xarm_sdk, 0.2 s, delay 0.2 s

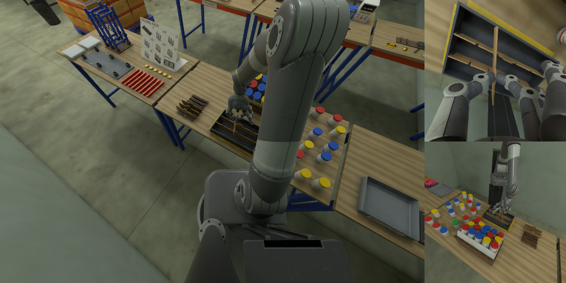R 529 8 143, -5 -5 -100, -15 -99 6, 0, tips 0 -12 175, 30 95 176, 0 8 178, -30 95 176. Base. Camera 3 157 858, 45 0 -89, 0 -100 0
arm.set_servo_cartesian([529.1, 7.7, 143.0, 176.5, 2.3, -8.7])
arm.set_gripper_position(0)
arm.move_thumb(0.0, -11.9, 175.1)
arm.move_index(30.3, 95.3, 176.2)
arm.move_middle(0.0, 8.4, 177.7)
arm.move_ring(-30.3, 95.0, 176.1)
base.move(0.0, 0.0, 0.0)

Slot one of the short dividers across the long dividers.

arm.set_servo_cartesian([473.7, -65.8, 138.2, 175.4, 3.1, -22.9])
arm.move_thumb(0.0, 5.0, 166.9)
arm.move_index(30.3, 95.8, 176.1)
arm.move_middle(0.0, -18.9, 162.5)
arm.move_ring(-30.3, 95.1, 176.0)
